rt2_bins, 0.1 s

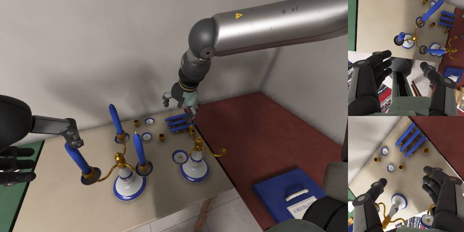R 562 -205 253, 39 2 -92, -56 -78 -26, 81, tips 0 -53 145, 23 46 146, 0 46 146, -23 46 146. L 351 120 401, 32 -13 -94, 9 -98 17, 64, tips 0 42 145, 23 -40 147, 0 -40 147, -23 -40 147. Base. Camera 133 -29 620, 71 -25 -66, -34 -94 0

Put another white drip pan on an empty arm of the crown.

0 139 142 121 133 135 117 103 128 123 128 128 129 128 128 129 128 128 129 128 128 128 128 128 128 128 125 128 128 128 128 128 128 128 128 128 128 128 128 128 128 128
